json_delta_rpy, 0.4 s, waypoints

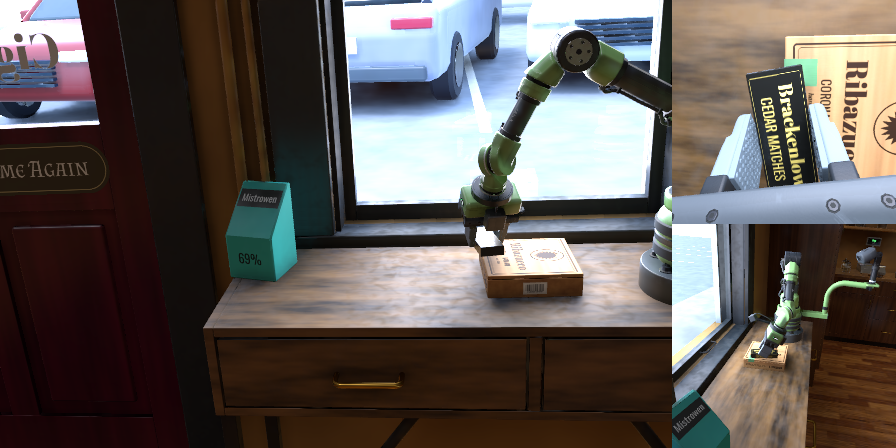R 349 -49 87, 9 -44 -89, -98 -20 0, 41. Camera 423 1207 575, 14 -93 -34, -99 -13 -7

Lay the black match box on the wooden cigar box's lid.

{"arm": {"position": {"x": -59.7, "y": -5.7, "z": -15.5}, "rotation": {"roll": -0.9, "pitch": -0.2, "yaw": -11.3}, "grip": 0.39}}
